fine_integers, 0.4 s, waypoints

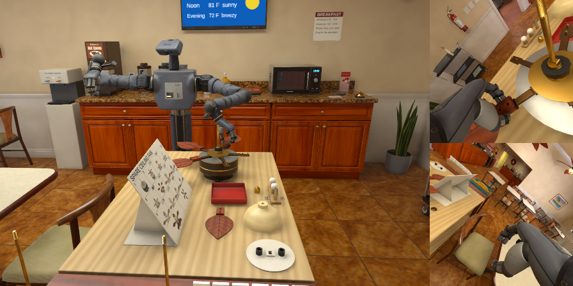R 520 -371 1178, 17 0 -98, 98 0 17, 44, tips 15 17 124, 24 76 126, 6 77 126, -10 41 66, -22 39 60. L 548 379 900, -4 2 -100, -32 -95 0, 28, tips 15 -24 124, 23 -67 125, 6 -68 125, -10 -42 56, -22 -42 51. Base. Camera 2168 406 1437, -95 -6 -32, -6 100 -1
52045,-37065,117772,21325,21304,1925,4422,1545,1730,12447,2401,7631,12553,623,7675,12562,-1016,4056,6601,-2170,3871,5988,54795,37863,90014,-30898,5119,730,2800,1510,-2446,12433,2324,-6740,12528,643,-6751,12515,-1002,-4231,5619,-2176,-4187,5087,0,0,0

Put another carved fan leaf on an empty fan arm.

52032,-37061,117775,21325,21304,1926,4425,1617,1710,12474,2397,7561,12576,618,7611,12603,-1022,4068,6542,-2146,3868,5992,54697,37933,89210,-30897,5118,666,1295,1815,-5550,11350,2141,-5154,12035,519,-5278,11942,-1015,-4252,5606,-2137,-4188,5073,1,0,1
